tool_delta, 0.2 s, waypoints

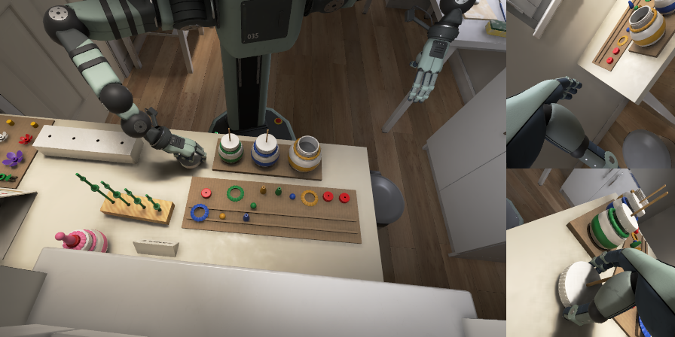R -182 706 411, 1 100 0, 100 -1 -5, 62, tips 13 4 105, 20 79 105, 5 78 105, -9 36 47. L 448 522 549, -2 100 0, 27 0 96, 81, tips 12 30 91, 18 -108 92, 3 -109 92, -10 -108 90. Base. Camera 1478, 2 88 47, 100 -2 0

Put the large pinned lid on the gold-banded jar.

R489517467500500492485t501518499i499491501m500490500r500500500 L515480512501512497499t500498501i500503501m500502502r500501501 B500500500
